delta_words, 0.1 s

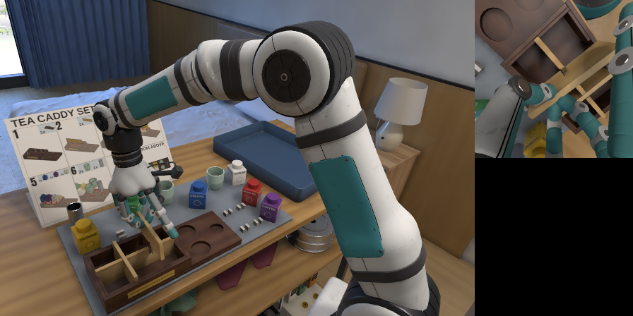R -174 519 569, 17 98 -11, -82 8 -57, 4, tips 0 -9 143, 98 -32 141, 6 9 144, -6 9 144, -89 -29 145. Camera 651, 4 51 86, 100 -8 0

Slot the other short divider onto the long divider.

R left 1 down 4 near 1 tipaway 0 open 5t500523482i502499499m487482484r512480483l500500500
